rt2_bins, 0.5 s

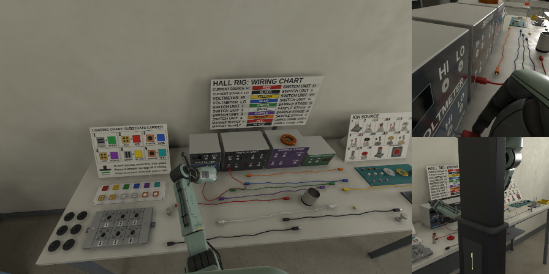R 82 644 56, 0 50 -87, 100 -2 -1, 2, tips 21 40 148, 22 68 150, 9 54 76, -13 52 67. Base. Head 86 42. Camera 36 84 841, 5 74 -67, 100 -7 0

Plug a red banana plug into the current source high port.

0 129 134 128 128 128 128 255 128 128 128 128 128 128 128 128 128 128 128 128 128 128 128 128 128
